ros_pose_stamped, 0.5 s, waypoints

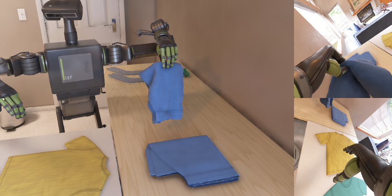R 401 -289 985, 1 -1 -100, 65 76 0, 96, tips 15 -12 123, 21 106 124, 4 106 125, -13 107 122, -28 104 102. L 438 344 1099, 41 -7 -91, -90 15 -41, 4, tips 15 -29 124, 21 -49 125, 4 -48 126, -13 -48 122, -27 -49 110. Base. Camera 1402 -104 1423, -85 32 -41, 36 93 -2
right_pose: {position: {x: 0.4015, y: -0.2895, z: 0.9848}, orientation: {x: 0.343, y: 0.939, z: -0.001, w: 0.004}}
right_gripper: {position: 0.0960}
right_thumb: {thumb_x: 0.0151, thumb_y: -0.0119, thumb_z: 0.1227}
right_index: {index_x: 0.0209, index_y: 0.1056, index_z: 0.1242}
right_middle: {middle_x: 0.0038, middle_y: 0.1063, middle_z: 0.1254}
right_ring: {ring_x: -0.0127, ring_y: 0.1070, ring_z: 0.1215}
right_little: {little_x: -0.0283, little_y: 0.1042, little_z: 0.1023}
left_pose: {position: {x: 0.4380, y: 0.3438, z: 1.0988}, orientation: {x: -0.633, y: 0.745, z: -0.163, w: 0.134}}
left_gripper: {position: 0.0042}
left_thumb: {thumb_x: 0.0155, thumb_y: -0.0294, thumb_z: 0.1237}
left_index: {index_x: 0.0208, index_y: -0.0490, index_z: 0.1252}
left_middle: {middle_x: 0.0044, middle_y: -0.0482, middle_z: 0.1261}
left_ring: {ring_x: -0.0130, ring_y: -0.0477, ring_z: 0.1221}
left_little: {little_x: -0.0272, little_y: -0.0491, little_z: 0.1096}
base: {forward: 0.0000, left: 0.0000, turn_left: 0.000}

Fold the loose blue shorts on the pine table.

right_pose: {position: {x: 0.4014, y: -0.2897, z: 0.9847}, orientation: {x: 0.343, y: 0.939, z: -0.001, w: 0.003}}
right_thumb: {thumb_x: 0.0151, thumb_y: -0.0120, thumb_z: 0.1227}
right_index: {index_x: 0.0208, index_y: 0.1056, index_z: 0.1243}
right_middle: {middle_x: 0.0038, middle_y: 0.1060, middle_z: 0.1247}
right_ring: {ring_x: -0.0127, ring_y: 0.1074, ring_z: 0.1220}
right_little: {little_x: -0.0277, little_y: 0.1045, little_z: 0.1019}
left_pose: {position: {x: 0.4378, y: 0.3439, z: 1.0994}, orientation: {x: -0.633, y: 0.745, z: -0.163, w: 0.134}}
left_gripper: {position: 0.0000}
left_thumb: {thumb_x: 0.0189, thumb_y: -0.0648, thumb_z: 0.1085}
left_index: {index_x: 0.0186, index_y: -0.0276, index_z: 0.1147}
left_middle: {middle_x: 0.0048, middle_y: -0.0363, middle_z: 0.1199}
left_ring: {ring_x: -0.0129, ring_y: -0.0472, ring_z: 0.1218}
left_little: {little_x: -0.0271, little_y: -0.0490, little_z: 0.1096}
base: {forward: 0.0000, left: 0.0002, turn_left: 0.000}
